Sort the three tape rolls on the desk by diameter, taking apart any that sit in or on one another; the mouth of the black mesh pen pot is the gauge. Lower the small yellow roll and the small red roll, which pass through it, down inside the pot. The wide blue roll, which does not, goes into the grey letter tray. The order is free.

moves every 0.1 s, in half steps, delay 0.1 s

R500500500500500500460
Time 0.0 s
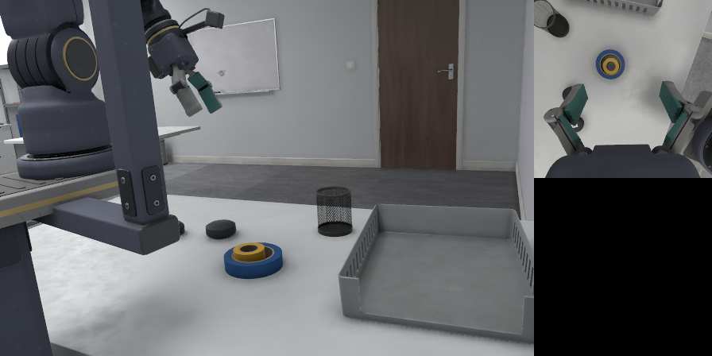C513 R473517434542590488481495402096e433414390

R503506503500498500460
R504516510498496499460
R509534519499494497500
R516550530500492496460
R520566536498488495460
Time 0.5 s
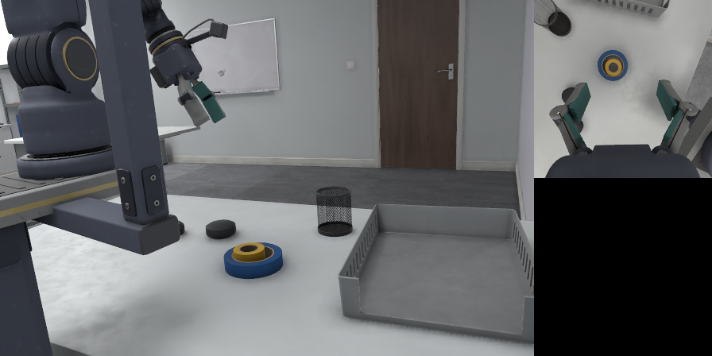C513 R475522437544589488485495401086e435414396

R521580539497486492460
R520588534499484493460
R518592529499482493465
R517592522499482493500
R515594515499484493500
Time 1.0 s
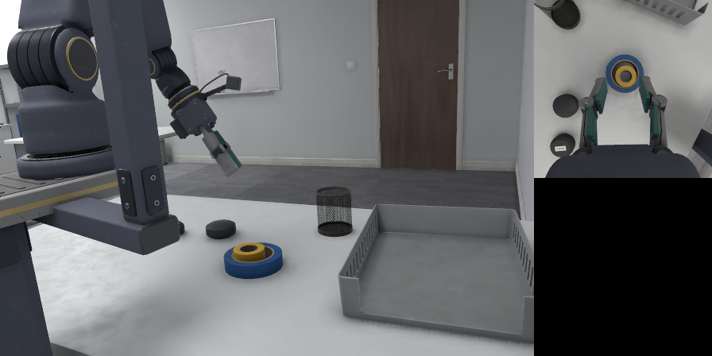C513 R481545446551586492498492400041e445424426

R514590508497484492500
R511580500497484492500
R505562498500488496500
R503542497501492498500
R503522499
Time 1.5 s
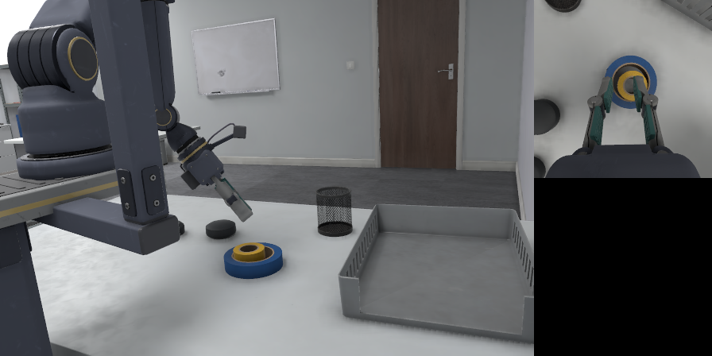C513 R483567447557582497510489401029e450444451

R501508498500498500500
hold
R500500500
hold
R500510500
R500524500
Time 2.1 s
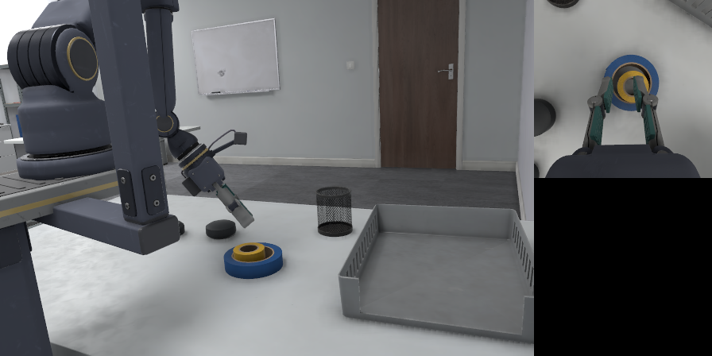C513 R484569447557582498512490401029e452447453

R500536500
R501542498
R501540498
R500530500
R500518500
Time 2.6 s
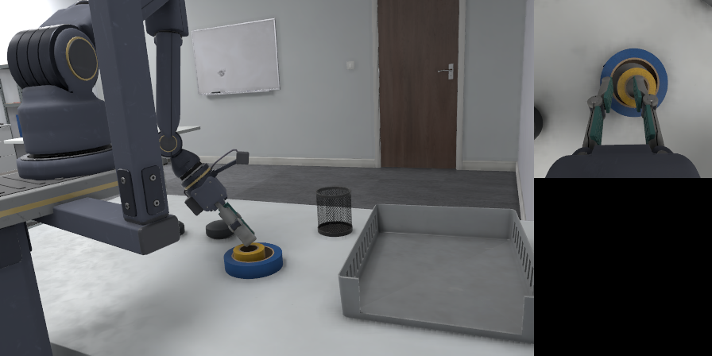C513 R484579446557582498512489401029e455457458

hold
hold
R500500500500500500471
hold
hold
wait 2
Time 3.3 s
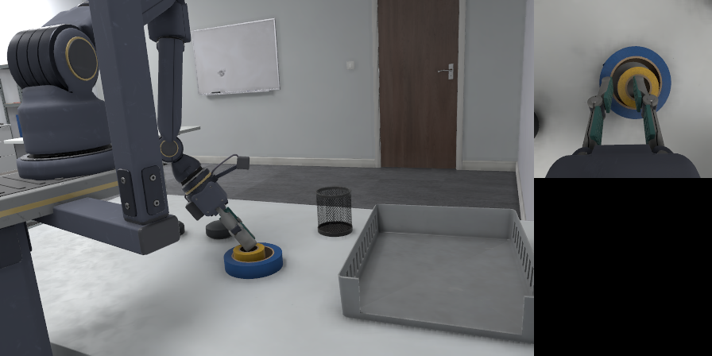C513 R484580446557582498512489401027e456460459

hold
hold
hold
hold
hold
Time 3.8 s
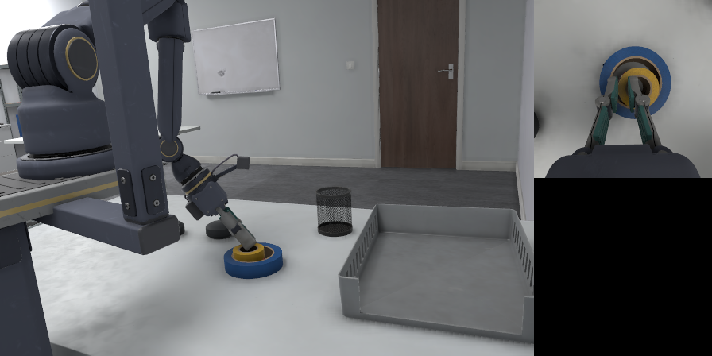C513 R484580446557582498512489401013e456460459

hold
hold
R499486502502502501500
R503472503504504500500
R516456513511508500500
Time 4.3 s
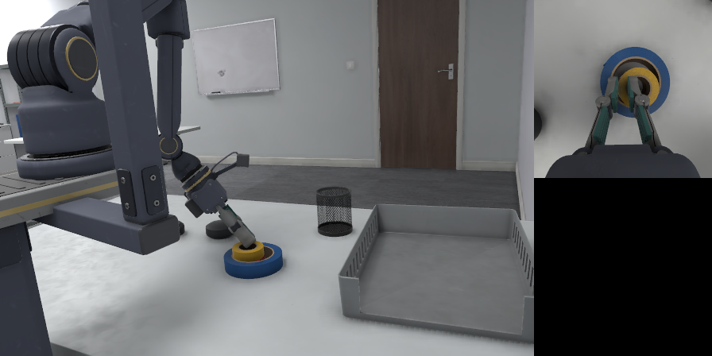C513 R484578447557582498511490401013e456459459

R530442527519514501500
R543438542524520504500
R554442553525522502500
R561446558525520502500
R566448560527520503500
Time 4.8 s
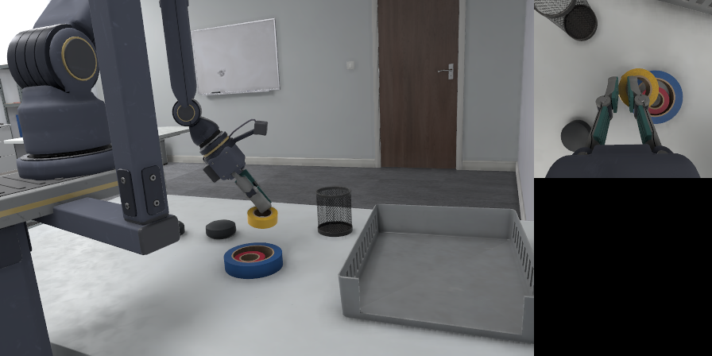C513 R495563457556583505495510401012e458443447

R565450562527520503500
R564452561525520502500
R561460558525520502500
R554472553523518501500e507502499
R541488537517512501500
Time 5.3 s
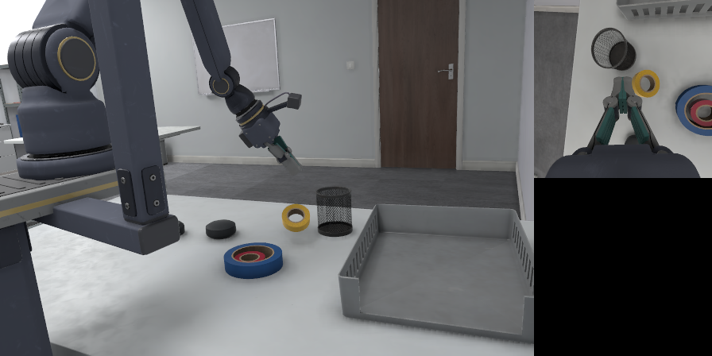C513 R512551473555582515476533409000e461437439

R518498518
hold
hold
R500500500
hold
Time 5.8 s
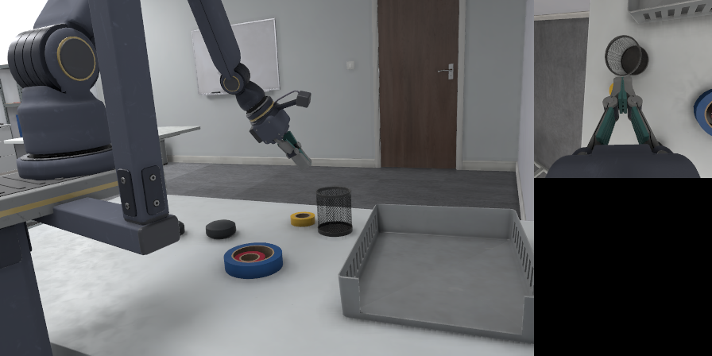C513 R516550476556581517473537411000e462438440

R499502502498498499529
R497512512494492498500
R497522523489484495500
R496528531483476493500
R494534536480472492500
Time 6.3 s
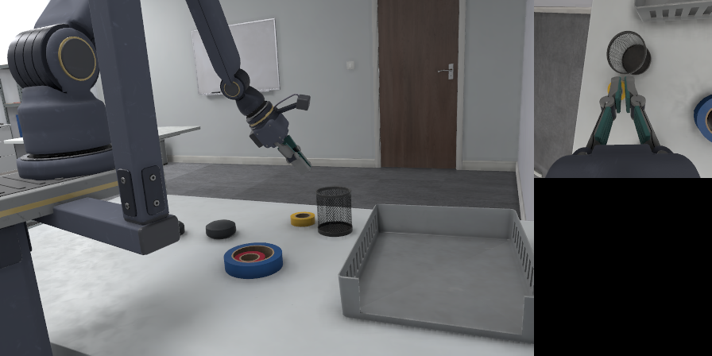C513 R515553480556581517481532407009e462440442

R495536539478472491500
R492536540478470491500
R493536538478470491500
R495536539480470492500
R495536539480470492500
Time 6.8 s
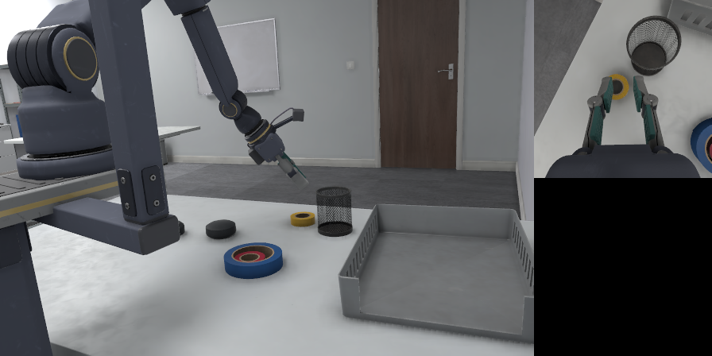C513 R514563490558580516510512401029e458451453

R492536540480472492500
R494536541479472489500
R495534539480470490500
R495530533483474493500
R495522524487482495500
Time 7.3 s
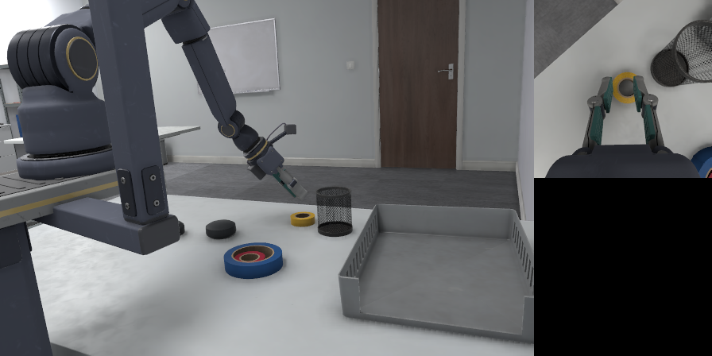C513 R512573501561578517537491407029e456463461

R496512514493490497500
hold
hold
R500502500
R501512498
R501524498
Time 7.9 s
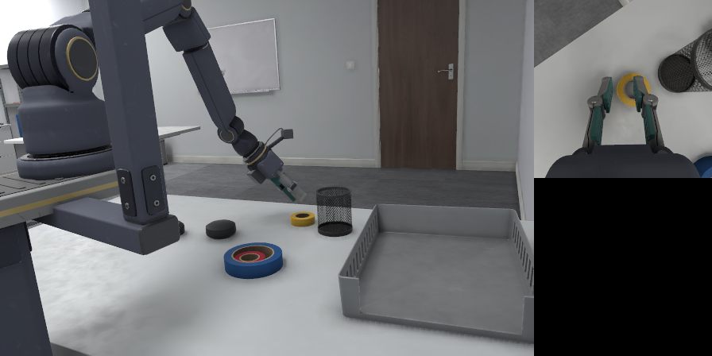C513 R512576503561577517542486410029e456467462

R501532498
R500534500
R500530500
R500522500
hold
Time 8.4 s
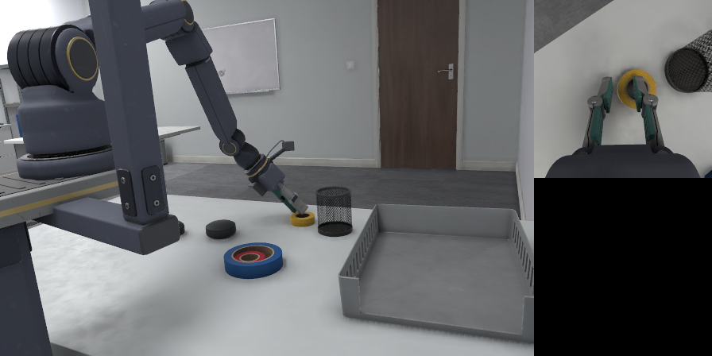C513 R512584503561577517542486410029e456474464

R500502500
hold
R500500500500500500471
hold
hold
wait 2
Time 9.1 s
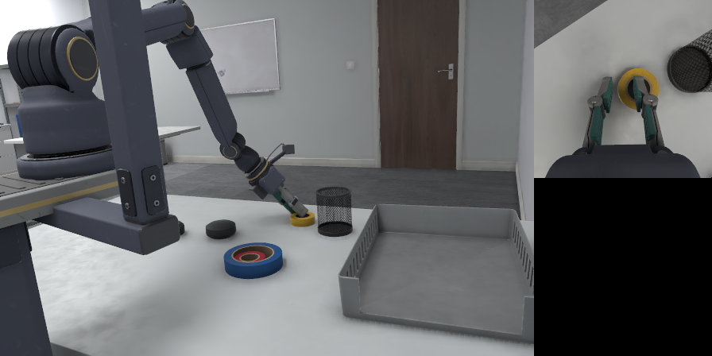C513 R512585503561577517542486410027e456475465

hold
hold
hold
hold
hold
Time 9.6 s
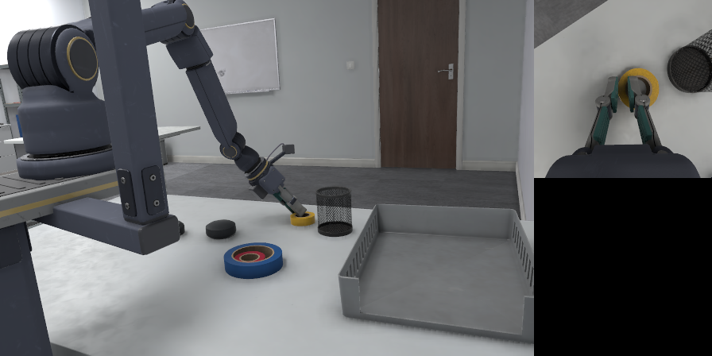C513 R512585503561577517542486410013e456475465

hold
hold
R500488500502504501500
R500472500506508502500
R501454498514516504500
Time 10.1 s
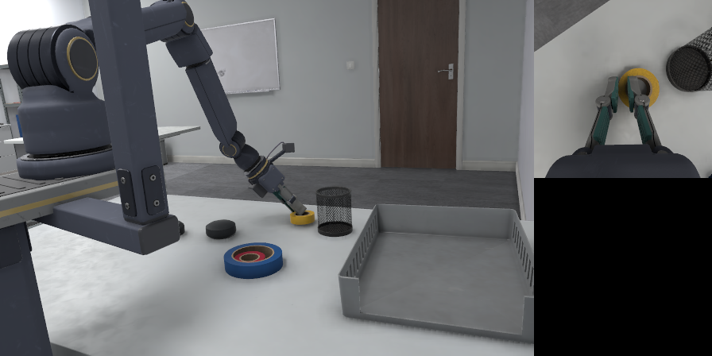C513 R512583503561577517540487409013e456474464

R501444498519524506500
R503440497521526507500
R505442493522526505500
R508444490522526505500
R511446489521526507500
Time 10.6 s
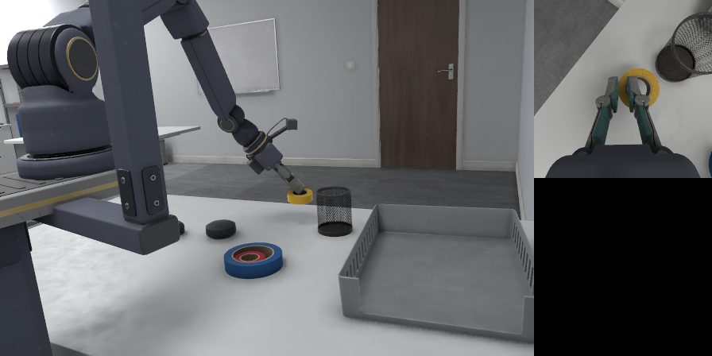C513 R513568502561577518520507402013e456462460

R513446484521526507500
R517448479522526505500
R521452474522526505500
R525458471521526507500
R526466469523528507500
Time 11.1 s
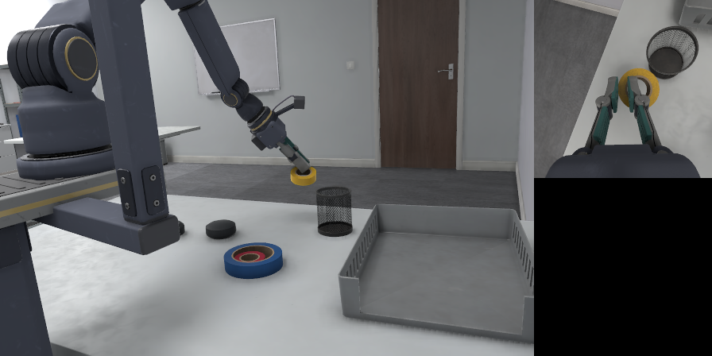C513 R517554497561577519495528404013e456450453

R526474469521526507500
R522488472517522505500
R518500477514518504500
R510504487
R503502497502502501500
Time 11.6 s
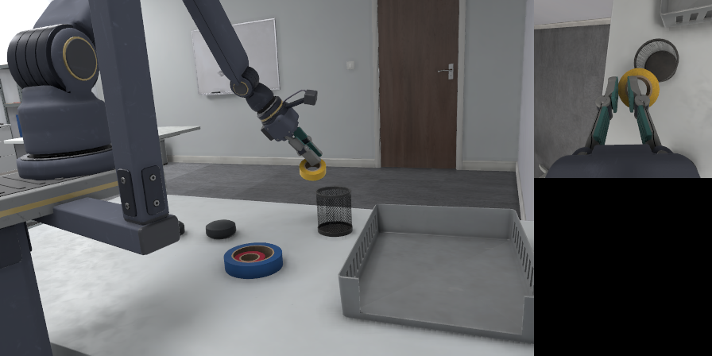C513 R523550489561577519474543413013e458445448

R500500500
hold
R501500498
R510502491499498497500
R523504481498496495500
R534508471497494492500
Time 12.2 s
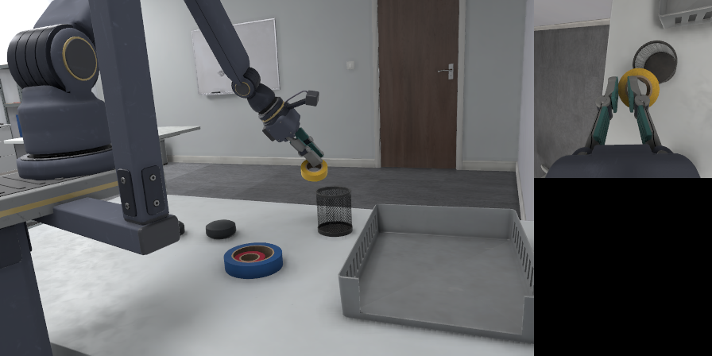C513 R524550488562576520474543413013e459445448

R540516467497494492500
R530526475498496495500
R514536488499498497500
R504538495499498497500
R503538499
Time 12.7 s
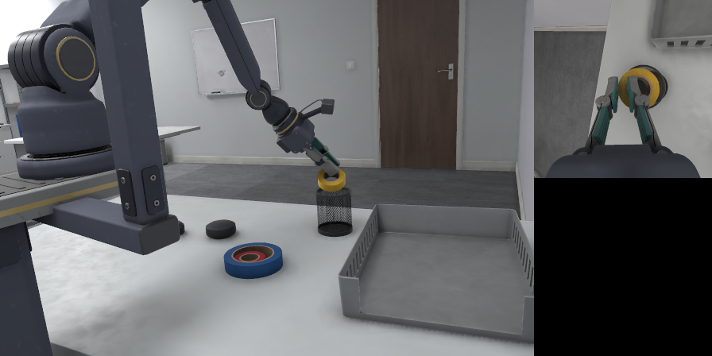C513 R532556482565574520480542411013e468449446

R500538500
R498534499
R500528500
R500524500
R500522500
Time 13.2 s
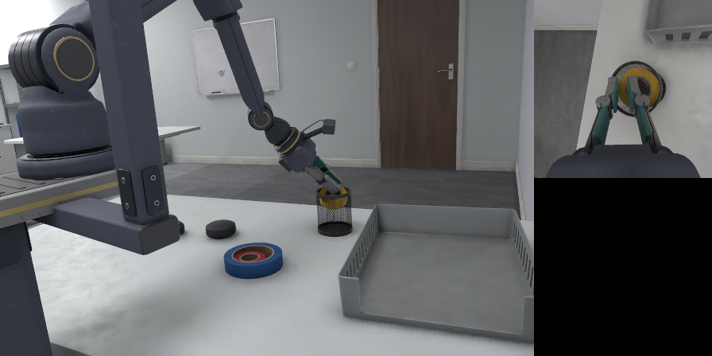C513 R532565482565573521481542411013e473456448

R500518500500500500510
R500510500500500500506
hold
hold
hold
